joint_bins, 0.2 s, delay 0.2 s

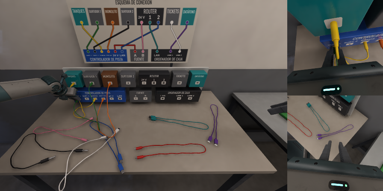R joints 97 95 -81 106 108 -73 -23, 508 -550 246, 47 33 -82, 57 -82 0, 30. L joints 97 53 -116 78 78 -40 35, 810 470 70, 58 1 -81, 0 -100 0, 14. Torso joints 647. Base. Head 0 36. Camera 137 -1 589, 81 0 -59, 0 -100 0

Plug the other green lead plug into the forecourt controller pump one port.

128 128 128 128 128 128 128 59 127 126 129 123 131 128 125 0 128 128 128 128 128 128
